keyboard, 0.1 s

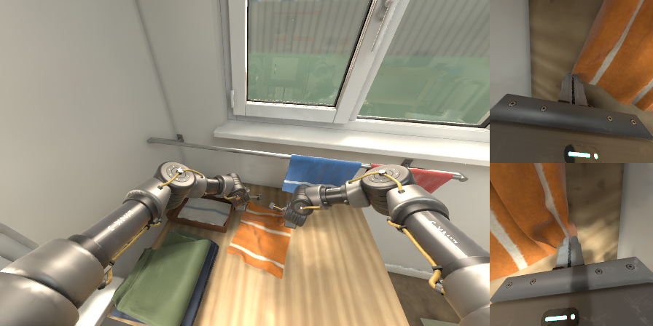R 213 709 467, 12 84 53, 18 -55 82, 2. L 0 706 549, 11 84 53, -18 54 -82, 2. Base. Head 3 39. Camera 743, 0 63 78, 100 0 0

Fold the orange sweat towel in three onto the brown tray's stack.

R> x2 L> x1
